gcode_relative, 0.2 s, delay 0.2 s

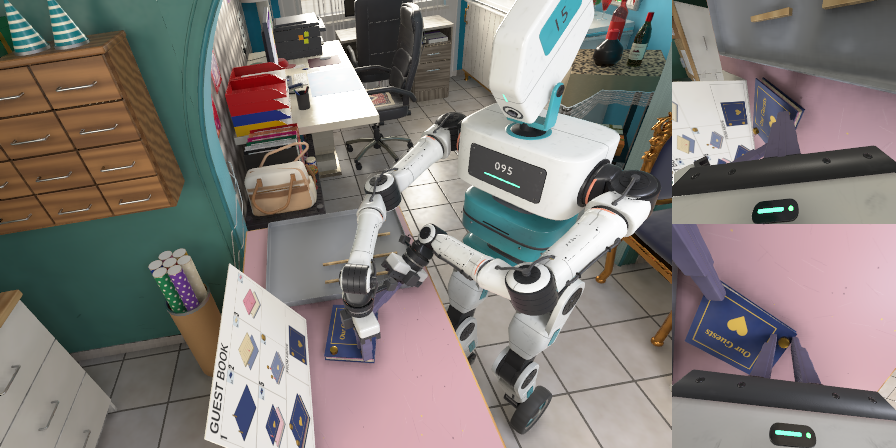R 594 -29 38, 0 0 -100, 33 95 0, 27. L 489 -117 38, 70 -18 -69, -67 18 -72, 0. Base. Camera 930 458 917, -42 -67 -62, -79 60 -11

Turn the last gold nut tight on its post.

T1 G91 G1 X0.4 Y0.7 Z0.4 A0.0 B-0.1 C-0.2 S12.3
T2 G91 G1 X0.0 Y0.0 Z0.0 A0.0 B0.0 C0.0 S0.3
